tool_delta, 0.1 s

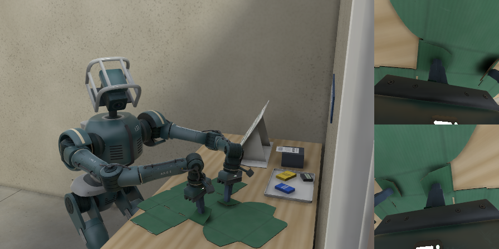R 50 731 1299, 12 99 12, -68 17 -71, 0. L 163 746 1418, -11 99 -12, -68 -17 -71, 0. Base. Camera 768, 0 28 96, 100 1 0

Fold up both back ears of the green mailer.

R501496520500500500500 L500494467504501500500 B500500500
